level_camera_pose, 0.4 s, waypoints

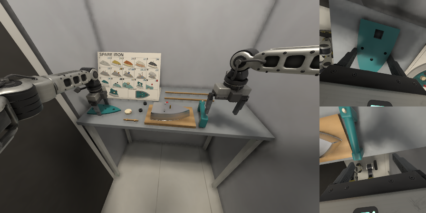R 265 298 351, 0 100 0, 100 0 -6, 110. L -337 399 496, 0 100 0, 6 0 100, 86. Base. Camera 411, 0 61 79, 100 0 0
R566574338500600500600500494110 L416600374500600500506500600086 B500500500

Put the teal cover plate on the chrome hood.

R566575338 L422590372500600500506500600076
